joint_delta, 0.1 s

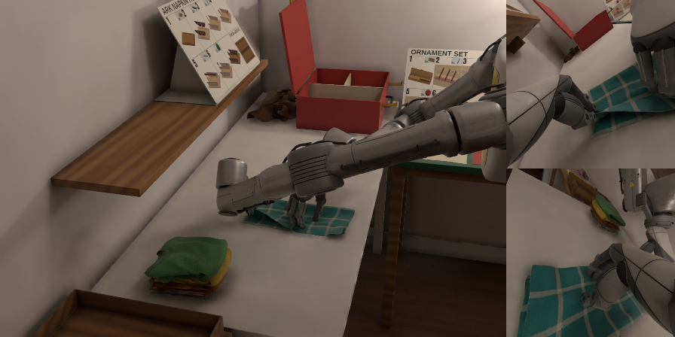R joints 40 29 -64 107 34 -58 22, 562 29 17, 2 2 -100, 56 83 3, 37, tips 14 24 134, 25 77 135, 6 77 135, -11 77 132. L joints 68 32 -98 48 -22 39 89, 729 50 32, 3 -16 -99, -22 96 -16, 0, tips 17 -44 135, 26 -53 135, 7 -50 135, -11 -51 131. Torso joints 746. Base. Camera 125 1362 888, 37 -82 -45, -92 -39 -4

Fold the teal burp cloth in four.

R497500500498498504499502t500499501i500500500r500500500 L469505539490521506454500t506458476i492523488m498510494r500500500 B500500500
